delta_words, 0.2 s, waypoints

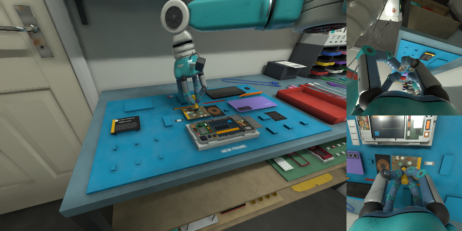R 65 199 367, 26 95 -18, -84 31 45, 7, tips 0 -10 122, 11 0 122, 0 11 123, -10 0 122. L -237 100 105, 40 91 12, -90 36 25, 6, tips 0 0 123, 19 0 91, 0 -19 91, -19 0 91. Base. Head -27 35. Camera 259, 0 57 82, 100 0 0

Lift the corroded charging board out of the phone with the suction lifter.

R right 28 up 18 near 16 tipaway 2 tipleft 4 close 7t500522484i468499474m500469476r531499475 L up 1t500500501i500500500m500500501r500500500 E500500
